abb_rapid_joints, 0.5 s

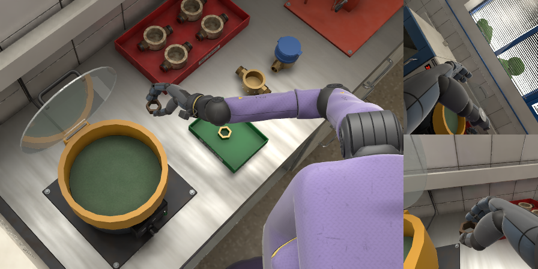R joints -14 40 2 98 -13 -40 119, 443 -524 181, 72 13 -68, 29 -95 12, 30, tips 18 19 105, 26 64 106, 7 64 106. L joints 17 27 -24 128 59 -32 84, 413 51 496, -3 -98 17, -100 4 8, 83, tips 17 11 104, 26 -92 107, 7 -92 107. Torso joints 606. Camera 394 113 1408, -6 -41 -91, -100 1 6
T_ROB_R: MoveAbsJ [-13.9,40.4,2.1,98.2,-13.4,-40.1,119.1], vmax, fine, tool0;
T_ROB_R: g_MoveTo 29.5;
T_ROB_R: Set_thumb [17.5,18.5,105.3];
T_ROB_R: Set_index [26.3,63.6,106.5];
T_ROB_R: Set_middle [7.2,63.7,106.5];
T_ROB_L: MoveAbsJ [16.8,26.9,-24.3,127.7,58.7,-31.9,83.8], vmax, fine, tool0;
T_ROB_L: g_MoveTo 82.6;
T_ROB_L: Set_thumb [16.7,10.8,104.2];
T_ROB_L: Set_index [26.3,-91.7,106.6];
T_ROB_L: Set_middle [7.2,-91.7,106.6];
Set_torso [605.8];

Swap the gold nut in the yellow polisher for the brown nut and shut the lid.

T_ROB_R: MoveAbsJ [-4.3,54.5,-10.9,104.0,5.8,-36.3,109.1], vmax, fine, tool0;
T_ROB_R: g_MoveTo 14.7;
T_ROB_R: Set_thumb [16.6,44.5,96.3];
T_ROB_R: Set_index [26.3,44.6,99.5];
T_ROB_R: Set_middle [7.2,52.7,103.5];
T_ROB_L: MoveAbsJ [16.8,26.9,-24.2,127.8,58.7,-32.0,83.9], vmax, fine, tool0;
